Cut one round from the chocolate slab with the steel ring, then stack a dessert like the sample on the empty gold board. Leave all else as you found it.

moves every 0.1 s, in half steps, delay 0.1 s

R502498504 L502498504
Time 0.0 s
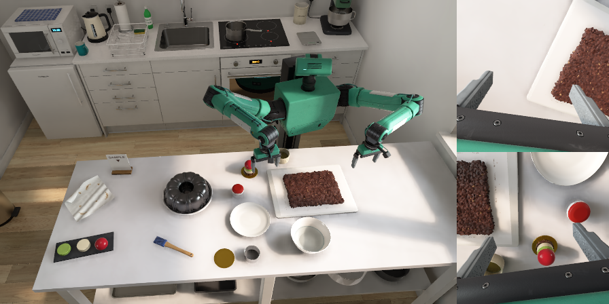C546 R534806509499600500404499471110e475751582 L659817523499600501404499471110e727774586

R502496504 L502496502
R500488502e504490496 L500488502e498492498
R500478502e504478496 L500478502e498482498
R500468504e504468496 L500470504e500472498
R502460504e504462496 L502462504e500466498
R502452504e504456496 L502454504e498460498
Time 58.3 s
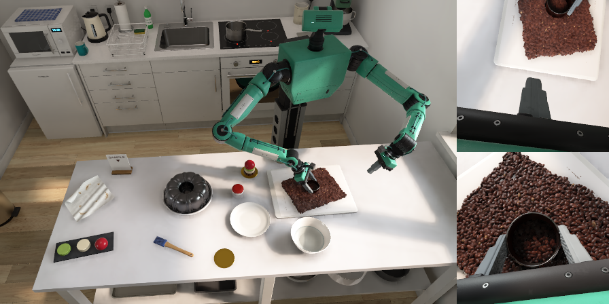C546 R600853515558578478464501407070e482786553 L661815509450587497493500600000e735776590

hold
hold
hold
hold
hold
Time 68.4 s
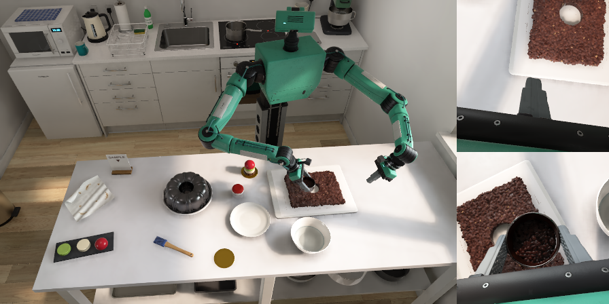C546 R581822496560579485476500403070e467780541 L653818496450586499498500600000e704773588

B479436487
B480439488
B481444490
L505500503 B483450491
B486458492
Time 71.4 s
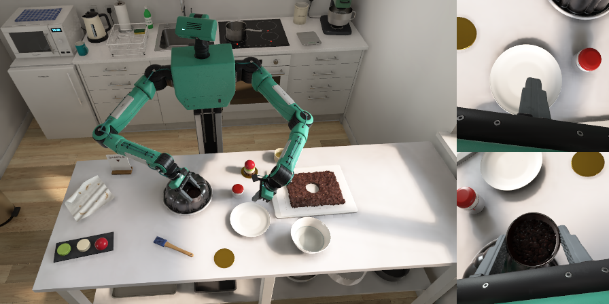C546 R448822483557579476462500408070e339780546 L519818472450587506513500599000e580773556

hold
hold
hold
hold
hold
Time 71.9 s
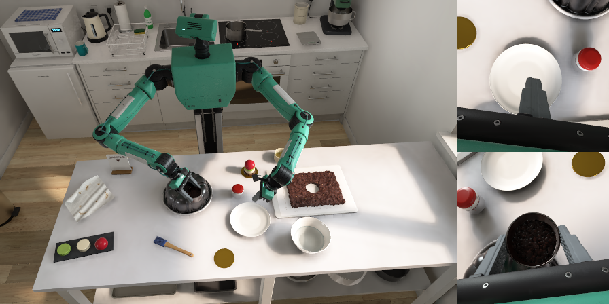C546 R449822483557579476462500408070e339780546 L520818472450587506513500599000e580773556

R513500501 L502510501500504500500
R531502498500498500500 L504522499500506500500
R559506494 L505532496500508500500
R582508490500496500500 L507536496500510500500
R600510487498496501500 L510540497500512500500
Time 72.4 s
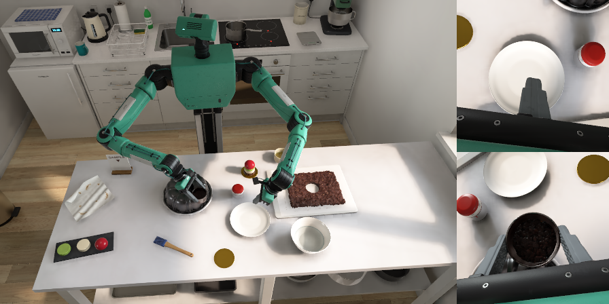C546 R457824482557579477463500407070e344781543 L521823471451587509518500598000e578775555

R606510487498494501500 L510540497500512500500
R609510488e601508460 L508538498500512500500
R609512488500496500500e604504465 L507536496499512498500
R606520487500496500500e607510472 L505532496498510499500
R603530484498496499500e609514480 L504526499498508501500
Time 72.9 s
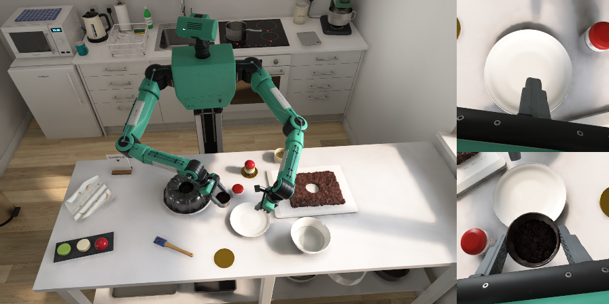C546 R486828477558579480467500405070e369784532 L523833470452586515529500596000e572778552

R597544481498498499500 L502516501500504500500
R590554481
R578560482
R566558484
R544550488
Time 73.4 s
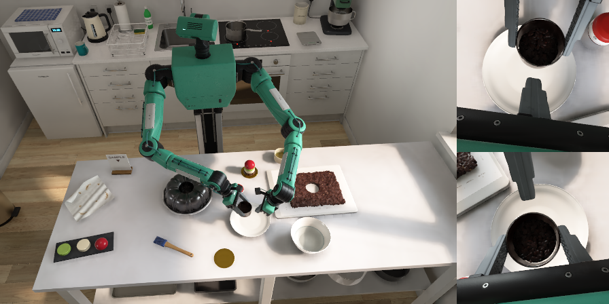C546 R510841472558579481469500405070e396789530 L524837469452586516531500595000e570779552

R525540493
R508532498
R500526500 L497496503
R498514501
hold
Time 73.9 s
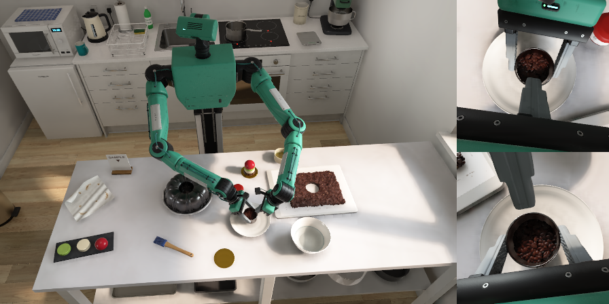C546 R516851470558579481469500405070e407793533 L524837469452586516531500595000e570779552

hold
hold
hold
hold
R494496502
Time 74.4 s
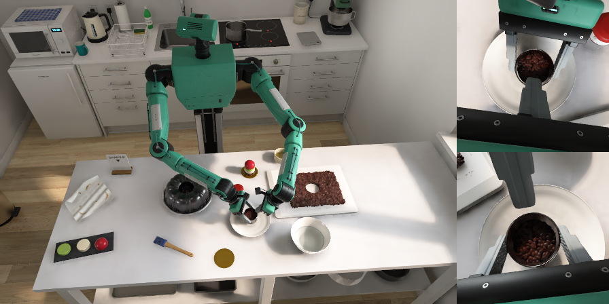C546 R516851470558579481469500405070e408794533 L524837469452586516531500595000e570779552

R492496502 L494498502
R494496502
hold
hold
hold
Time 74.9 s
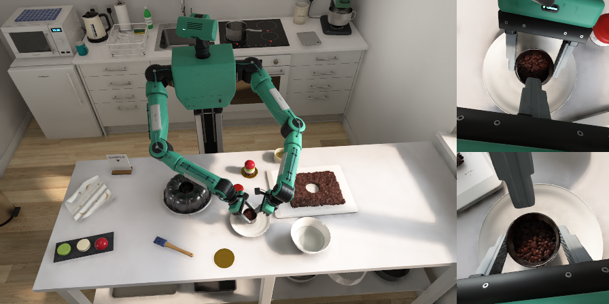C546 R515851470558579481469500405070e407794533 L523837469452586516531500595000e570779551

hold
hold
hold
R497500503
R497504503
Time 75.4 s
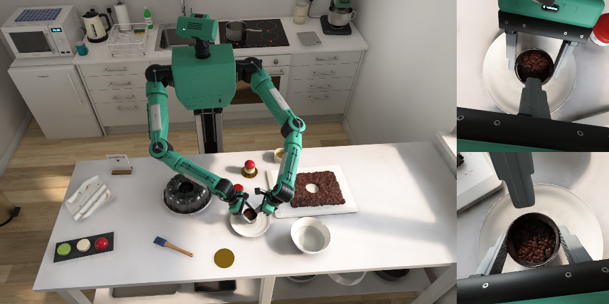C546 R515851470558579481469500405070e407794533 L523837469452586516531500595000e570779551

R499506502
R499504502
R499504502
R497504503
R497504503
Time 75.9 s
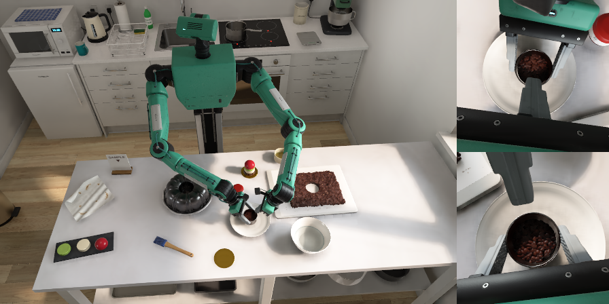C546 R515854470558579481469500405070e408795533 L523837469452586516531500595000e570779551

R497504503
R499502502
R499502502
R499504502
R497506503
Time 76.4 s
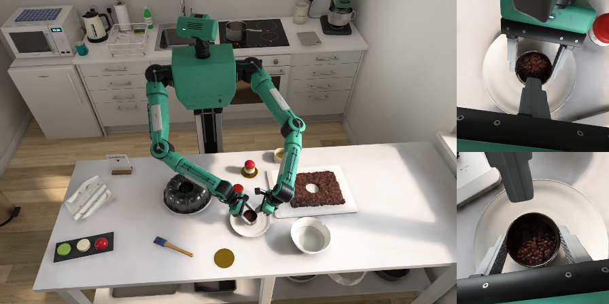C546 R515855470558579481469500405070e408795534 L523837469452586516531500595000e570779551

R497496503
hold
hold
hold
hold
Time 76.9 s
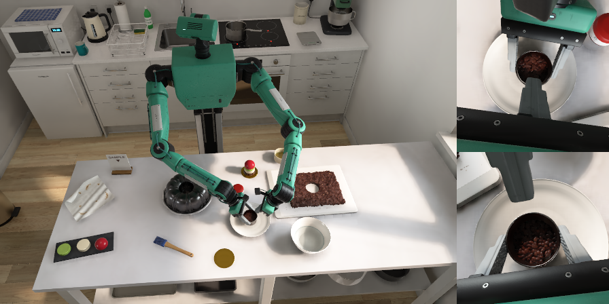C546 R515855470558579481469500405070e408795534 L523837469452586516531500595000e570779551

hold
hold
hold
hold
hold
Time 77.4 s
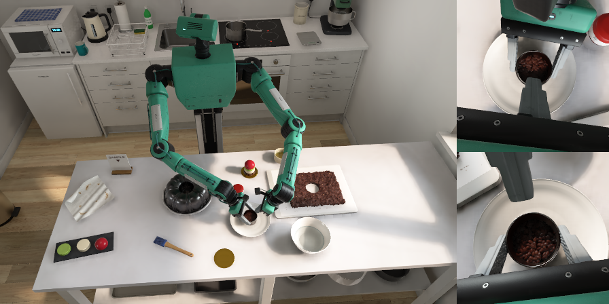C546 R515855470558579481469500405070e408795534 L523837469452586516531500595000e570779551

R497498503 L491506507
L486516508
L477530513
L471538514
L473538514
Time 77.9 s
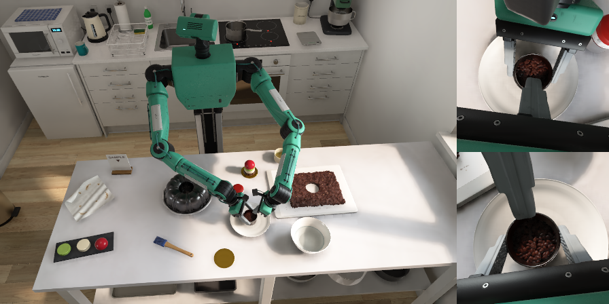C546 R515855470558579481469500405070e408795534 L520841471452586516531500595000e569781552

L476534511
L480528510
L482526509
L485522506
L489518505
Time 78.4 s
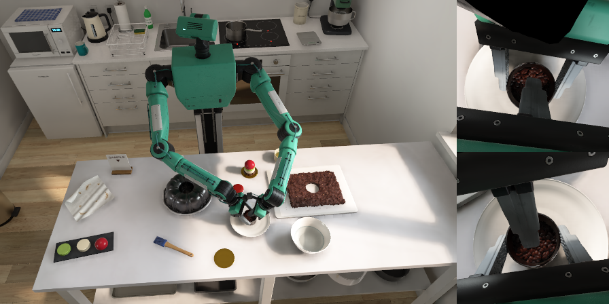C546 R515855470558579481469500405070e408795534 L515850473452586516531500595000e567786553

L493510504
hold
hold
hold
hold
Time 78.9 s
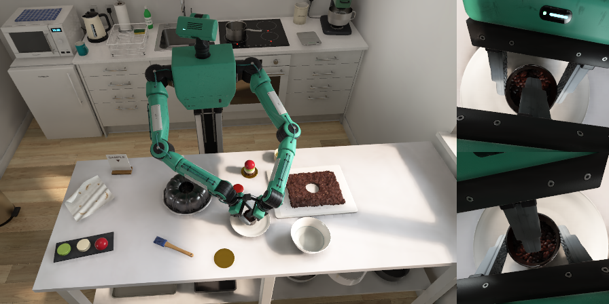C546 R515855470558579481469500405070e408795534 L514853473452586516531500595000e565788553

L499496502
hold
hold
L499498504
hold
L499498502
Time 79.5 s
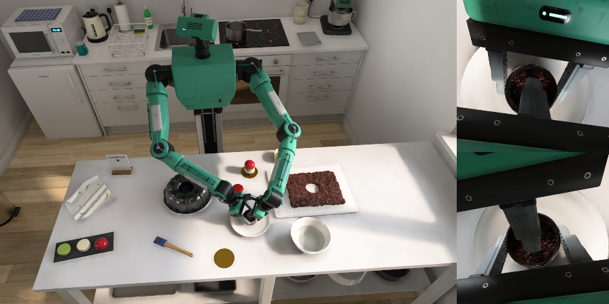C546 R515855470558579481469500405070e408795534 L514852473452586516531500595000e566788553

hold
L499500502
L499502502
L499504502
L497504503
L497504503
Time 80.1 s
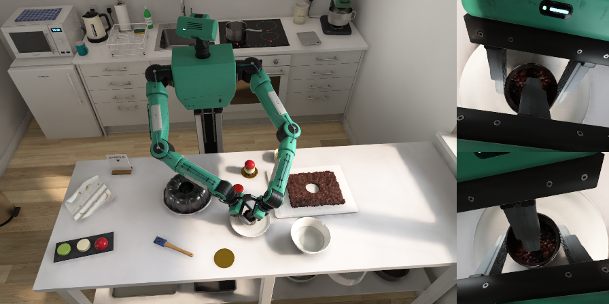C546 R515855470558579481469500405070e408795534 L514853473452586516531500595000e565788553

L497504503
L499504502
L499504502
L499504502
L499498502
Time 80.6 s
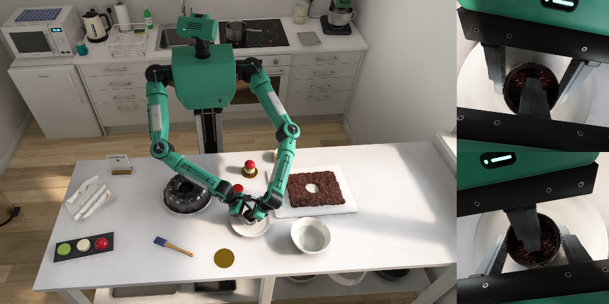C546 R515855470558579481469500405070e408795534 L514855473452586516531500595000e565789553

hold
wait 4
R497496503 L497500503
R497492503 L497502503
R499490502 L499504502
R499488502
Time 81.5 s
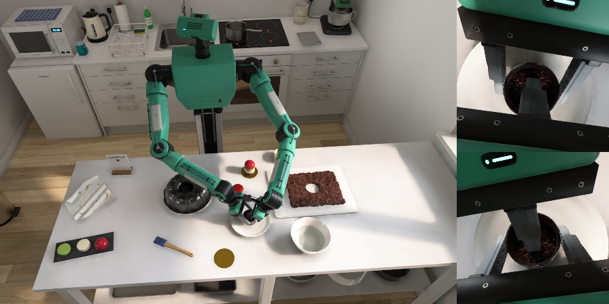C546 R515855470558579481469500405070e408795534 L514855473452586516531500595000e565789553

R499488502 L499506502
R496488501
R499486502
R499486502
R497486503
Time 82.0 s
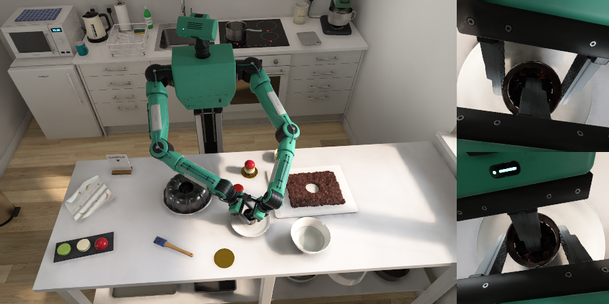C546 R515852470558579481469500405070e408794533 L514855473452586516531500595000e564789553

R496488501
R498490501
R499490502
R499490502
R498490501
